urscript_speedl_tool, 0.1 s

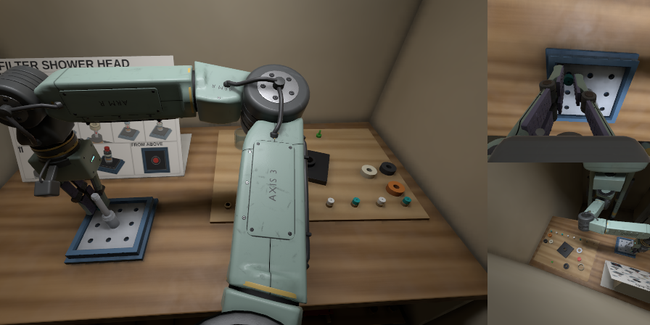R -316 409 310, 0 100 0, 99 0 11, 14. Base. Head -3 43. Camera 465, 0 69 73, 100 0 0

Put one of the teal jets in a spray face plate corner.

speedl(in_tool([0.005, 0.000, 0.016, 0.00, 0.00, 0.00]), a=5)
rq_move(233)
set_base([0.000, 0.000, 0.00])
set_head([0.00, 0.00])
